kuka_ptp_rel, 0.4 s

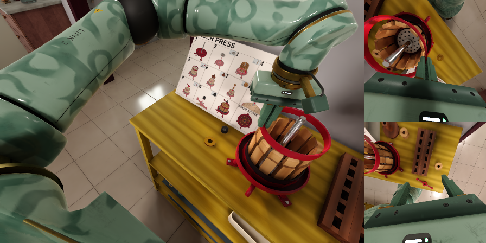R joints 119 71 -83 116 -120 120 -10, 443 -327 1132, 24 8 -97, 28 -96 -1, 80. L joints 109 16 -94 91 -115 109 -119, 483 29 1020, -1 0 -100, -36 93 0, 4. Torso joints 297. Base. Camera 148 43 1330, 55 37 -75, 55 -83 0

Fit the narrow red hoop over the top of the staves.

L: PTP_REL {A1 -0.30, A2 -0.07, A3 -0.15, A4 -0.03, A5 -0.13, A6 -0.31, A7 0.17}
L: GRIP(0.2)
